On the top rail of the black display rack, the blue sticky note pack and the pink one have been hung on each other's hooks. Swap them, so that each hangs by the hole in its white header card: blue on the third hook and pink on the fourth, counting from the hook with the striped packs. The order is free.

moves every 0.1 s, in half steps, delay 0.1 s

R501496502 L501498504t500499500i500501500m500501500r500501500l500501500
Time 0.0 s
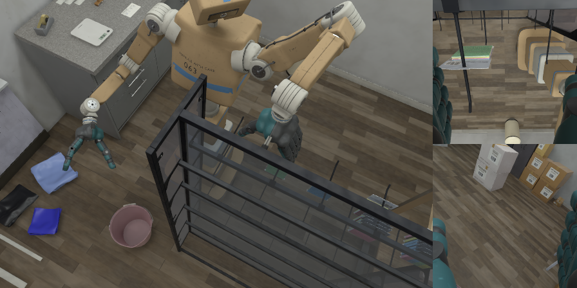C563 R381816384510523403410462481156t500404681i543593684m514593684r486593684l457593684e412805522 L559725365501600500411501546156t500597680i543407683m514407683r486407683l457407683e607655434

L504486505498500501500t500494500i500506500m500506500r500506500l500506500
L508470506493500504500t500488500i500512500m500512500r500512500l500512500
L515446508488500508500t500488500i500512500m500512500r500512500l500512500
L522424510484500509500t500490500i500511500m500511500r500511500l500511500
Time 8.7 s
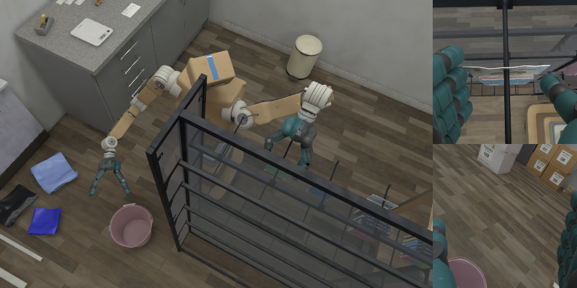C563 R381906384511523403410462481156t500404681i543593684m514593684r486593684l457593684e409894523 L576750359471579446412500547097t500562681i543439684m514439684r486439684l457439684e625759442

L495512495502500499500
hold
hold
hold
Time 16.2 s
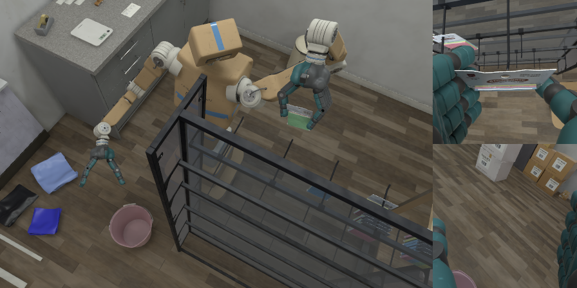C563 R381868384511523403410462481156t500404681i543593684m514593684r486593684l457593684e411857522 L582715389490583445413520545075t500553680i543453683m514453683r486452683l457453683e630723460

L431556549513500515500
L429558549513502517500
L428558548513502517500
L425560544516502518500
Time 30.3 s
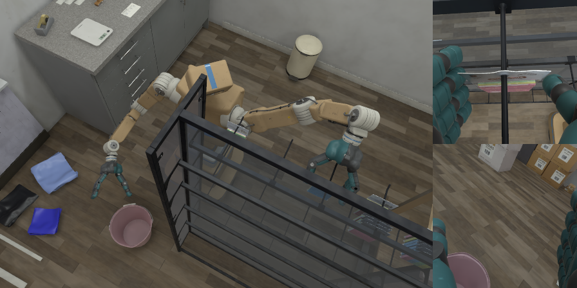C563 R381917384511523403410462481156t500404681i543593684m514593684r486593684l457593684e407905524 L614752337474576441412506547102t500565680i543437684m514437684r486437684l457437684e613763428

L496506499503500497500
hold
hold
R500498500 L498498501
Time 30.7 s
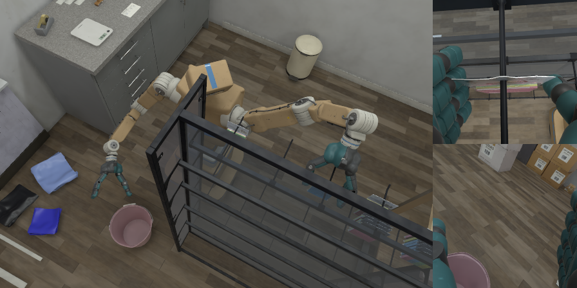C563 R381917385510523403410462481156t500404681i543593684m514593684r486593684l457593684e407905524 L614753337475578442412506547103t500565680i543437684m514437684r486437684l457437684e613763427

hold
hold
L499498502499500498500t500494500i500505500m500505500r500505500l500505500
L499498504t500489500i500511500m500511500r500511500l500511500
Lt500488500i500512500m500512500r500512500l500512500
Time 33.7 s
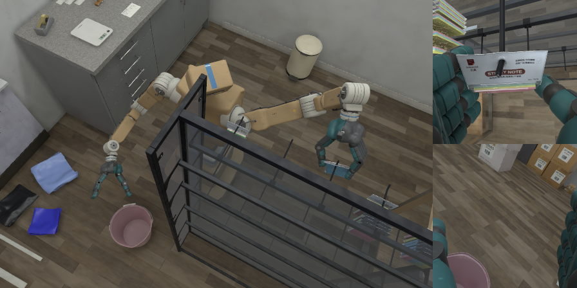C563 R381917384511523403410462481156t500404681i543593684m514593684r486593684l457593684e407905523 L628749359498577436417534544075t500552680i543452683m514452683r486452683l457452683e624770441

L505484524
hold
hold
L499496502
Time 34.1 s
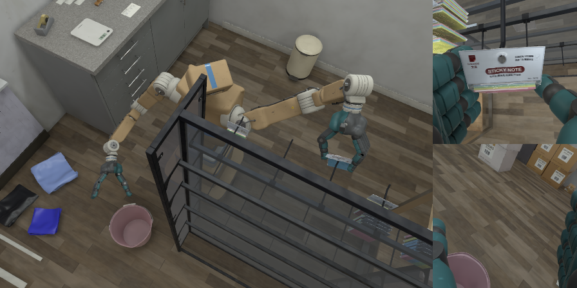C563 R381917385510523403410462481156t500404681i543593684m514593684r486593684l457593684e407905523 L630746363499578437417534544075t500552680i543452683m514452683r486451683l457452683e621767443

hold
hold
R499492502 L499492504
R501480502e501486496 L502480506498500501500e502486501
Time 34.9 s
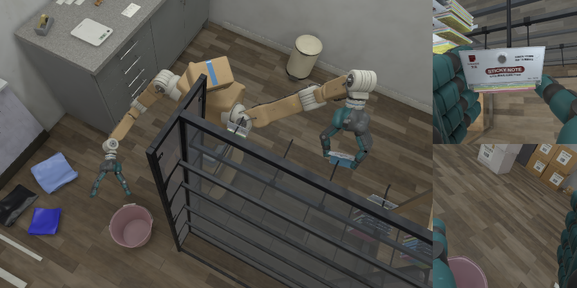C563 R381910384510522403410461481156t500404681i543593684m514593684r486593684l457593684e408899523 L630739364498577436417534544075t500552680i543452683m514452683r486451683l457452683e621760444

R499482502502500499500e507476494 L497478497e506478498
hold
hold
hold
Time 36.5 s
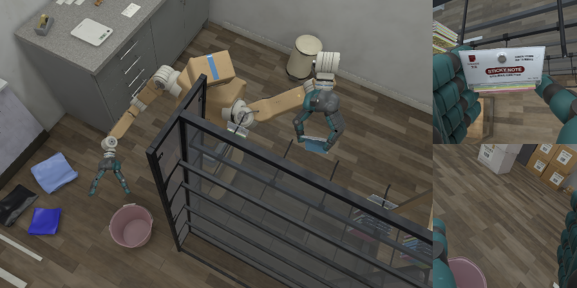C563 R381906385511523403410462481156t500404681i543593684m514593684r486593684l457593684e409894523 L603736378499570429418540540075t500552680i543452683m514452683r486451683l457452683e628762455

L446536530514500504500
L464526521511500503500
L480514512509500502500
hold
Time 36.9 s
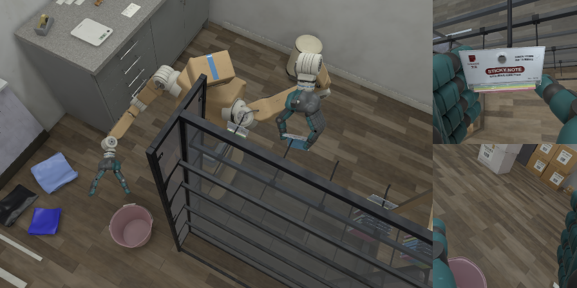C563 R381906384511523403410462481156t500404681i543593684m514593684r486593684l457593684e409894523 L591744383499576435417536543075t500552680i543452683m514452683r486451683l457452683e628762457

hold
hold
hold
L503494503501502502500
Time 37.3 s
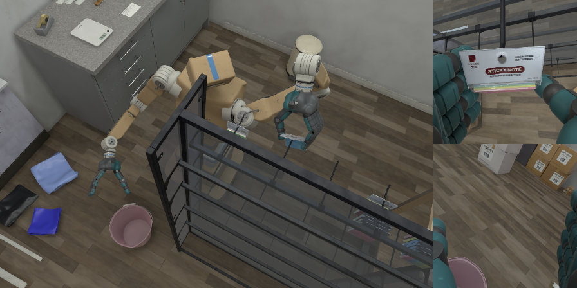C563 R381906385511523403410462481156t500404681i543593684m514593684r486593684l457593684e409894523 L590745384499577436417535544075t500552680i543452683m514452683r486451683l457452683e627761457

L505492503502502501500
L503492503
hold
hold
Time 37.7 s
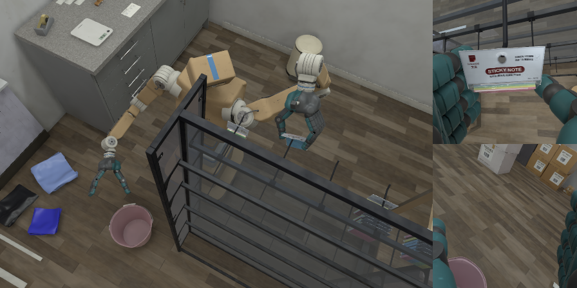C563 R381906385511523403410462481156t500404681i543593684m514593684r486593684l457593684e409894523 L591744384498578437417534545075t500552680i543452683m514452683r486451683l457452683e627760457

hold
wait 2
L501498504
hold
L501496504
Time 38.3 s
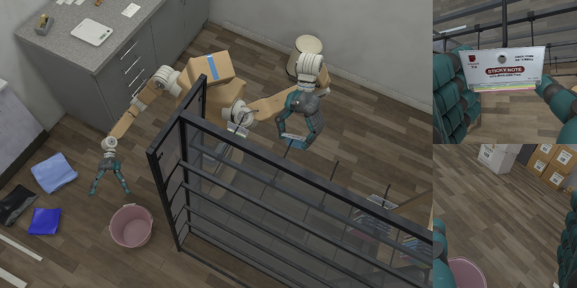C563 R381906385511523403410462481156t500404681i543593684m514593684r486593684l457593684e409894523 L591744384498578437417534545075t500552680i543452683m514452683r486451683l457452683e627760457

L501496504
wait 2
L498498501498498499500
L498500499
L496502495
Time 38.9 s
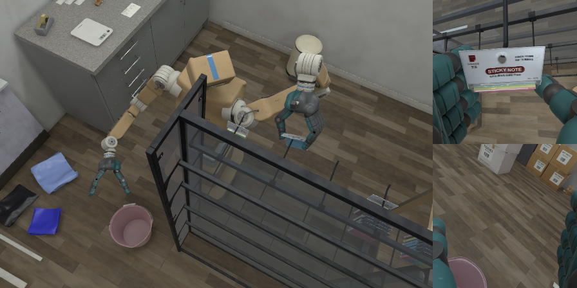C563 R381906385511523403410462481156t500404681i543593684m514593684r486593684l457593684e409894523 L591744383499577437417535544075t500552680i543452683m514452683r486451683l457452683e627761457

L496504493
L496506493
L498504492
hold
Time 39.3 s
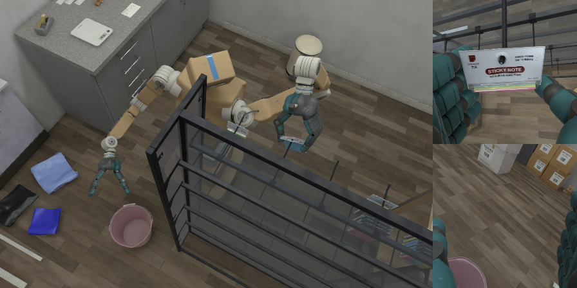C563 R381906384511523403410462481156t500404681i543593684m514593684r486593684l457593684e409894523 L590746381499577436417535544075t500552680i543452683m514452683r486451683l457452683e628761455

L499498502
L499498504
hold
L501498502
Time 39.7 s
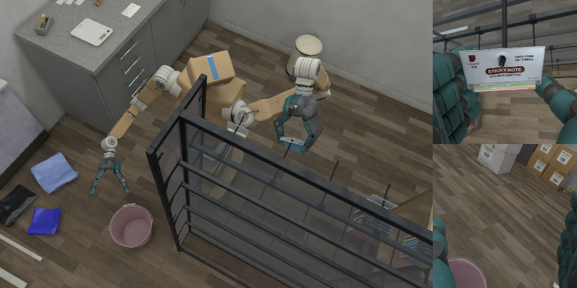C563 R381906385511523403410462481156t500404681i543593684m514593684r486593684l457593684e409894523 L590746381499577436417535544075t500552680i543452683m514452683r486451683l457452683e628761455

L496504495
L490512488499502502500
L489516482500502506500
L491516477501500510500
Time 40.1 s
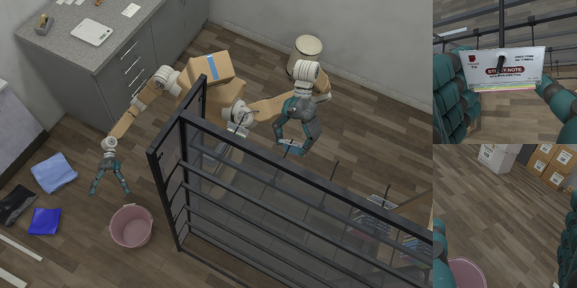C563 R381906385511523403410462481156t500404681i543593684m514593684r486593684l457593684e409894523 L589748379497577436417534544075t500552680i543452683m514452683r486451683l457452683e629763453

L486512473502500514500
L481506470501502516500
L476502465504502520500
L473498462506500521500
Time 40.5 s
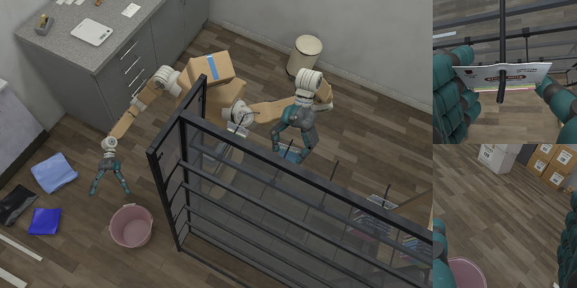C563 R381906384511523403410462481156t500404681i543593684m514593684r486593684l457593684e409894523 L585751372488577437414524545075t500552680i543452683m514452683r486451683l457452683e631766444

L471498463508500521500
L472498466507500519500
L475500470503500512500
L481502476499500504500
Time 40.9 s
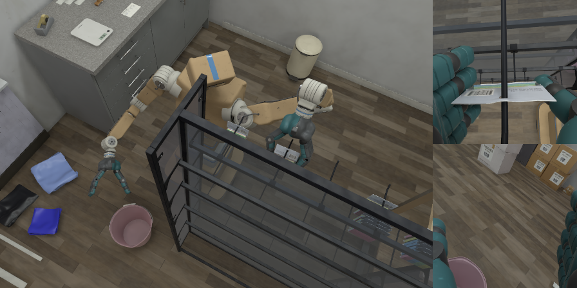C563 R381906384511523403410462481156t500404681i543593684m514593684r486593684l457593684e409894523 L579752363477578442412508546075t500552680i543452683m514452683r486451683l457452683e629764441

L493500496
L503496512
L506494513
hold
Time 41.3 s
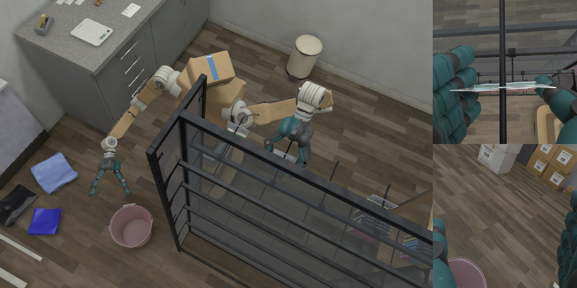C563 R381906384511523403410462481156t500404681i543593684m514593684r486593684l457593684e409894523 L578752362476578442412507546075t500552680i543452683m514452683r486451683l457452683e629764440

hold
hold
L501498504t500491500i500504500m500504500r500504500l500504500
Lt500497500i500501500m500501500r500501500l500501500
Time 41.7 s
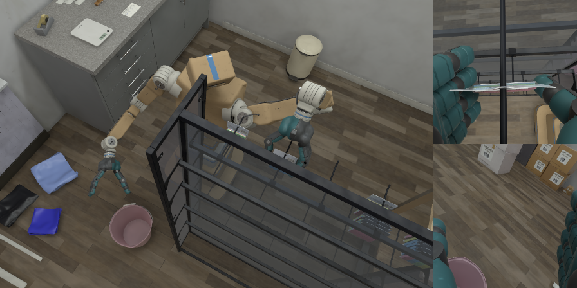C563 R381906384511523403410462481156t500404681i543593684m514593684r486593684l457593684e409894523 L578752362476578442412508546075t500552680i543452683m514452683r486451683l457452683e629764440

Lt500501500i500499500m500499500r500499500l500499500
Lt500501500i500499500m500499500r500499500l500499500
Lt500502500i500498500m500498500r500498500l500498500
Lt500502500i500497500m500497500r500497500l500497500
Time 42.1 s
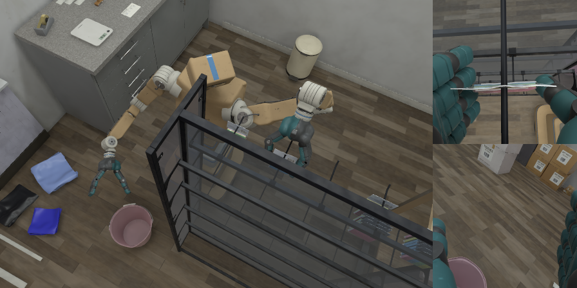C563 R381906384511523403410462481156t500404681i543593684m514593684r486593684l457593684e409894523 L578753362476578442412507546078t500554680i543450683m514450683r486450683l457450683e629764439

Lt500506500i500494500m500494500r500494500l500494500
Lt500512500i500489500m500489500r500489500l500489500
Li500490500m500490500r500489500l500490500
Lr500493500
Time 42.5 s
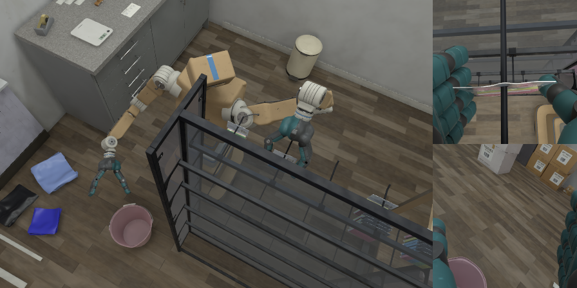C563 R381906384511523403410462481156t500404681i543593684m514593684r486593684l457593684e409894523 L578752362476578442412508546096t500562680i543440684m514440684r486440684l457440684e629764439

Lt500504500
hold
hold
hold
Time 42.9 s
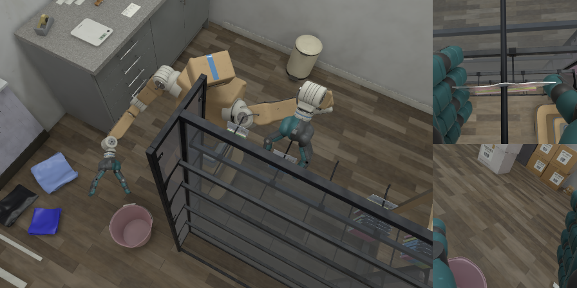C563 R381906384511523403410462481156t500404681i543593684m514593684r486593684l457593684e409894523 L578752362476578442412508546102t500565680i543438683m514438683r486438683l457438683e629764439

hold
R501490502e501496496 L500490506e498490501
R501478502e503484495 L500478506e499478502
R499464502e502470493 L502466506e499464504
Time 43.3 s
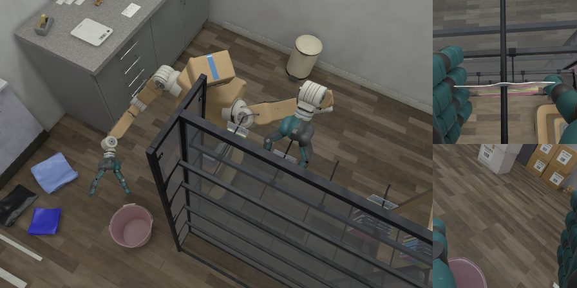C563 R381903384511523403410462481156t500404681i543593684m514593684r486593684l457593684e409892523 L578750362476578442412508546102t500566680i543438683m514438683r486438683l457438683e629762440

R499454502e502462493 L502456506e496452509
R501446502e500458494 L499446504e491438519
R501444502e501456496 L499442502e489436520
R499448502e503456495 L499446502e491442513
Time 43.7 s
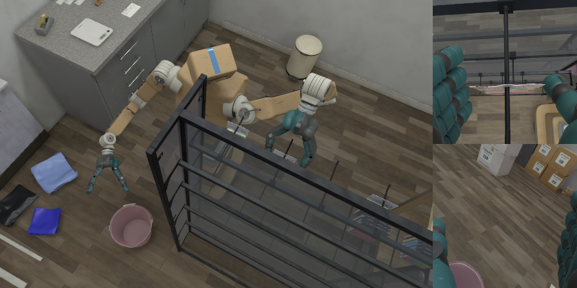C563 R381894384510523403410462481156t500404681i543593684m514593684r486593684l457593684e409885523 L578741362476578442412507546102t500566680i543438683m514438683r486438683l457438683e629754443

R499454502e505458495 L499454502e497452505
R501458502e505460495 L499456502e501454504
R501456502e505460495 L499454504e497452505
R501454502e503460495 L499454504e497452505
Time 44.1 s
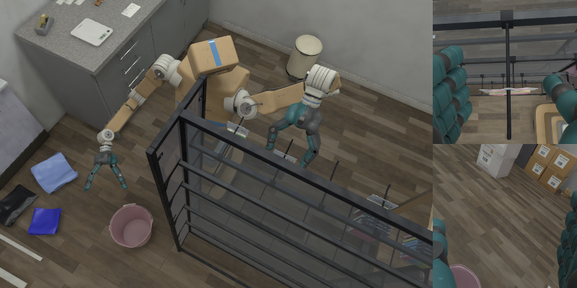C563 R381885384511523403410462481156t500404681i543593684m514593684r486593684l457593684e409876523 L578732362476578442412508546102t500566680i543438683m514438683r486438683l457438683e628742445

R499454502e503460495 L499454504e497452505
R499456502e503460495 L499456502e497452503
R501458502e505460495 L499458502e500456500
R501458502e505460495 L499456502e498454501
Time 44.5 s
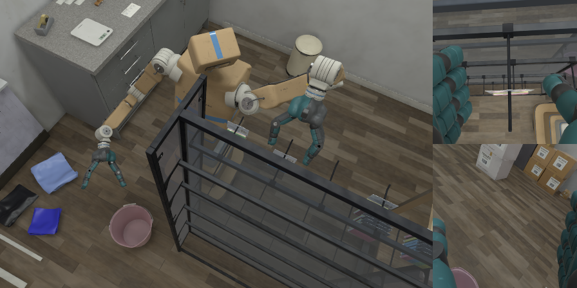C563 R381874384511523403410462481156t500404681i543593684m514593684r486593684l457593684e410864522 L578721362476578442412508546102t500566680i543438683m514438683r486438683l457438683e628729447

R501460502e505460495 L501458502e499458498
R499468502e507462494 L499468502e509468489
R499482502e505476495 L499482502e507482490
R501494502
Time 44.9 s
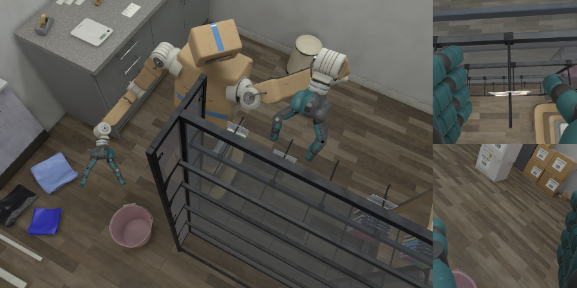C563 R381868384510523403410462481156t500404681i543593684m514593684r486593684l457593684e411858522 L578715362476578442412508546102t500566680i543438683m514438683r486438683l457438683e629723446

L499498504
hold
hold
hold
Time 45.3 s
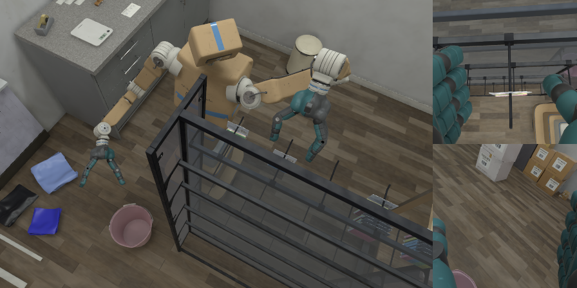C563 R381868384511523403410462481156t500404681i543593684m514593684r486593684l457593684e411857522 L578715362476578442412508546102t500566680i543438683m514438683r486438683l457438683e629723446

L488500516499500502500t500505500i500494500m500494500r500494500l500494500
L474504526497500503500t500506500
L458508541493500506500i500495500m500495500r500495500l500495500
L445512553491502507500
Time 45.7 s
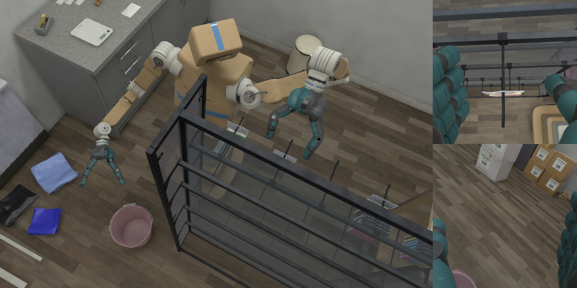C563 R381868384511523403410462481156t500404681i543593684m514593684r486593684l457593684e411857522 L574716365475576440411507546110t500569681i543433684m514433684r486433684l457433684e630724446

L437518564492502509500
L434522569492502509500
L437526570490502509500
L439530570491502511500
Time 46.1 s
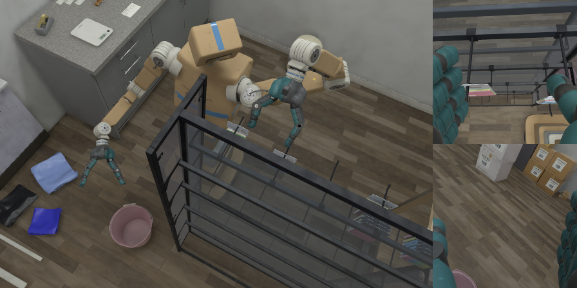C563 R381868384511523403410462481156t500404681i543593684m514593684r486593684l457593684e411857522 L560720378471570435411505545113t500571681i543432684m514432684r486432684l457432684e634729448

L441538571491504513500
L445544570493504510500
L451546560493502510500
L459544551493502510500
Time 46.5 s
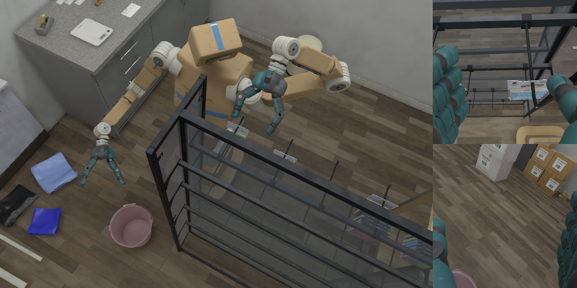C563 R381868384511523403410462481156t500404681i543593684m514593684r486593684l457593684e411857522 L548729392466562429411502546113t500571681i543432684m514432684r486432684l457432684e637734450

L467536537496502507500
L476526519497502505500
L487512512
hold
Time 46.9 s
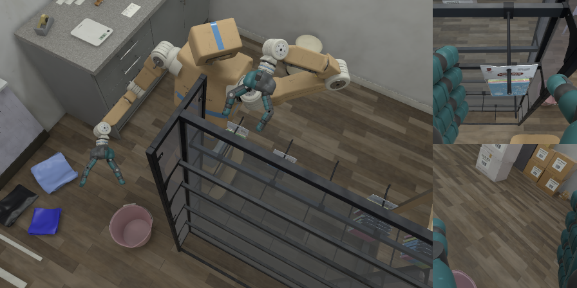C563 R381868385511523403410462481156t500404681i543593684m514593684r486593684l457593684e411857522 L541737399463557427411500545113t500571681i543432684m514432684r486432684l457432684e639737455

hold
hold
L499508496503500497500t500495500i500505500m500505500r500505500l500505500
L493522491507500494500
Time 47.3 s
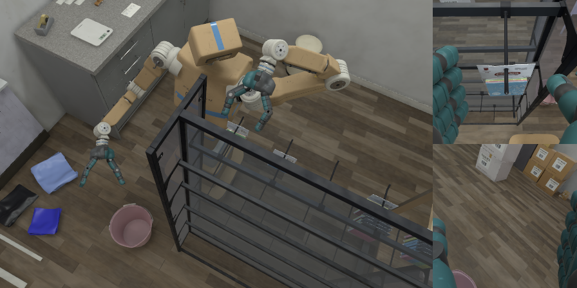C563 R381868384511523403410462481156t500404681i543593684m514593684r486593684l457593684e411857522 L541737399462557427411500546113t500571681i543432684m514432684r486432684l457432684e639737455

L489536484509500489500
L486544479511498487500t500497500i500501500m500501500r500501500l500501500
L488544480509498489500i500501500m500501500r500501500l500501500
L490538486508498491500t500497500i500502500m500502500r500502500l500502500
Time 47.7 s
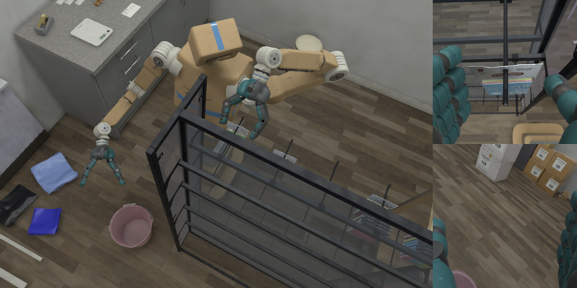C563 R381868384511523403410462481156t500404681i543593684m514593684r486593684l457593684e411857522 L538746394468566432411504545105t500567680i543436684m514436684r486436684l457436684e635731460

L494530487506500492500t500499500i500501500m500501500r500501500l500501500
L497522490504498493500
L499510496503500497500
hold
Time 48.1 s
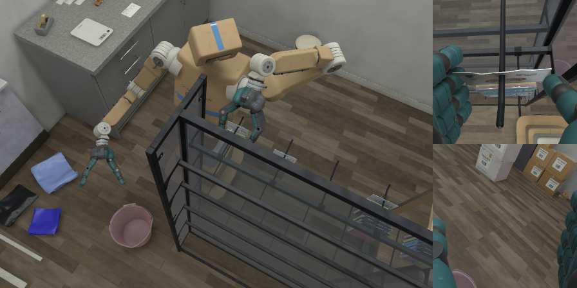C563 R381868384511523403410462481156t500404681i543593684m514593684r486593684l457593684e411857522 L537753392473571435411507545103t500566680i543437683m514437683r486437683l457437683e630724465

hold
hold
hold
hold
L503500503t500495500i500506500m500506500r500506500l500506500
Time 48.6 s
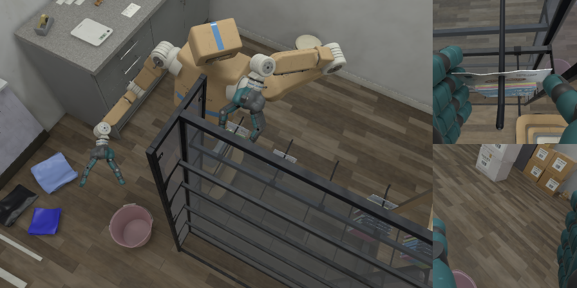C563 R381868384511523403410462481156t500404681i543593684m514593684r486593684l457593684e411857522 L537753391472571435411507545103t500566680i543437683m514437683r486437683l457437683e630724465

L505500503500498500500t500489500i500511500m500511500r500511500l500511500
Lt500488500i500512500m500512500r500512500l500512500
Lt500488500i500512500m500512500r500512500l500512500
Lt500494500i500501500m500501500r500501500l500501500
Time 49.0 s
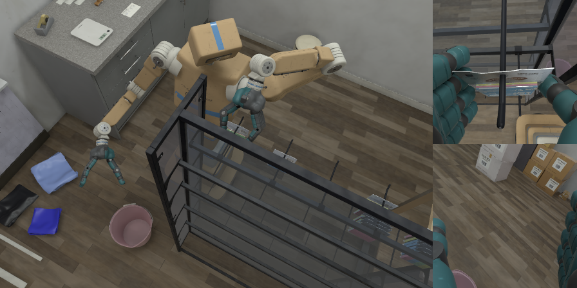C563 R381868384511523403410462481156t500404681i543593684m514593684r486593684l457593684e411857522 L537753392473571435411507545080t500556680i543450684m514450684r486450684l457450684e630724465

Li500501500m500501500r500501500l500501500
Lt500494500i500502500m500502500r500502500l500502500
Lt500490499i500505500m500505500r500505500l500505500
Lt500490499
